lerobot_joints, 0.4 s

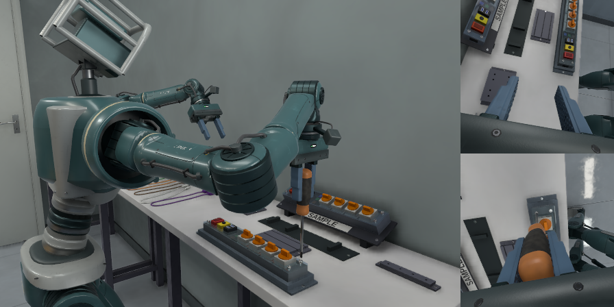R joints 64 82 -43 113 -85 111 116, 356 -411 1058, -1 0 -100, -100 -8 1, 29. L joints 101 51 -85 100 -54 70 -42, 457 105 1122, 0 -66 -75, -100 1 0, 50. Torso joints 394. Base. Camera -197 -939 1288, 56 81 -18, 82 -57 -1
{"right_j1.pos": 64.3, "right_j2.pos": 82.4, "right_j3.pos": -43.5, "right_j4.pos": 113.2, "right_j5.pos": -84.6, "right_j6.pos": 111.1, "right_j7.pos": 115.6, "right_grip.pos": 26, "left_j1.pos": 101.4, "left_j2.pos": 50.8, "left_j3.pos": -85.4, "left_j4.pos": 100.1, "left_j5.pos": -53.5, "left_j6.pos": 70.0, "left_j7.pos": -41.7, "left_grip.pos": 46, "t1.pos": 393.7, "forward.pos": 0.0, "left.pos": 0.0, "turn_left.pos": 0.0}

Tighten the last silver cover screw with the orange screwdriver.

{"right_j1.pos": 66.7, "right_j2.pos": 82.5, "right_j3.pos": -45.6, "right_j4.pos": 113.2, "right_j5.pos": -84.7, "right_j6.pos": 111.1, "right_j7.pos": 64.4, "right_grip.pos": 0, "left_j1.pos": 101.5, "left_j2.pos": 50.8, "left_j3.pos": -85.3, "left_j4.pos": 100.0, "left_j5.pos": -53.5, "left_j6.pos": 70.0, "left_j7.pos": -41.7, "left_grip.pos": 46, "t1.pos": 393.4, "forward.pos": 0.0, "left.pos": -0.1, "turn_left.pos": 0.0}
